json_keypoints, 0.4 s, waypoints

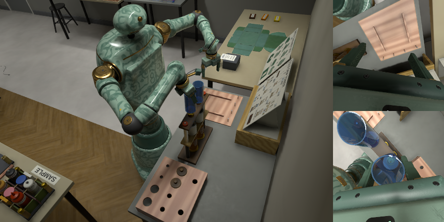R 418 -52 444, 14 31 -94, 91 -40 0, 58. L 329 347 295, 0 0 -100, 49 87 0, 100. Base. Camera 866 -772 1234, -46 53 -72, 82 56 -11
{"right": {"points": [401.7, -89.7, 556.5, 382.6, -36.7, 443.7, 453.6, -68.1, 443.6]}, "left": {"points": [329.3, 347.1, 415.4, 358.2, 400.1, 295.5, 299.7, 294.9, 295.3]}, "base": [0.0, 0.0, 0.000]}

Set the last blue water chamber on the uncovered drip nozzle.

{"right": {"points": [402.3, -90.2, 554.0, 387.7, -39.2, 441.1, 449.6, -66.6, 441.0]}, "left": {"points": [328.8, 346.9, 415.8, 357.7, 400.0, 295.9, 299.3, 294.8, 295.7]}, "base": [0.0, 0.1, 0.000]}
